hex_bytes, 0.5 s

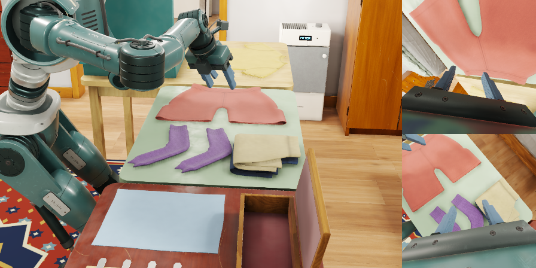R 52 493 1350, 35 87 35, 84 -13 -53, 60. L 68 567 1643, 53 82 22, -72 30 62, 60. Base. Camera 1414, 0 43 90, 100 0 0

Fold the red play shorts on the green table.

9F1886A558008008007476F37DE95868C85F6A67BB8217FC800
